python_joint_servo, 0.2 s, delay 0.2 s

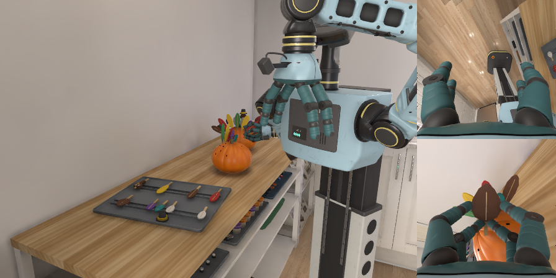R joints -37 2 125 72 112 -83 66, -148 -656 182, 70 -70 -11, -42 -29 -86, 43, tips 18 -30 130, 19 29 131, -19 8 131, -19 -10 130. L joints 150 39 -127 85 -48 102 -55, 448 239 458, 0 0 -100, 0 -100 0, 112, tips 19 66 131, 19 -66 131, -19 -66 131, -19 66 131. Torso joints 760. Base. Camera 907 668 587, -51 -82 -25, -85 53 -1
right.servo_j([-0.646, 0.027, 2.174, 1.260, 1.957, -1.449, 1.157])
right.gripper.move(0.043)
right.move_thumb(0.018, -0.030, 0.130)
right.move_index(0.019, 0.029, 0.131)
right.move_middle(-0.019, 0.008, 0.131)
right.move_ring(-0.019, -0.010, 0.130)
left.servo_j([2.625, 0.686, -2.209, 1.484, -0.832, 1.778, -0.954])
left.gripper.move(0.112)
left.move_thumb(0.019, 0.066, 0.131)
left.move_index(0.019, -0.066, 0.131)
left.move_middle(-0.019, -0.066, 0.131)
left.move_ring(-0.019, 0.066, 0.131)
torso.move(0.760)
base.move(0.000, 0.000, 0.000)

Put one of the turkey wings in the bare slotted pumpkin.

right.servo_j([-0.526, 0.080, 2.208, 1.114, 1.946, -1.247, 1.086])
right.gripper.move(0.028)
right.move_thumb(0.018, -0.009, 0.124)
right.move_index(0.019, -0.003, 0.118)
right.move_middle(-0.019, -0.020, 0.114)
right.move_ring(-0.019, 0.018, 0.113)
left.servo_j([2.625, 0.686, -2.209, 1.485, -0.832, 1.778, -0.954])
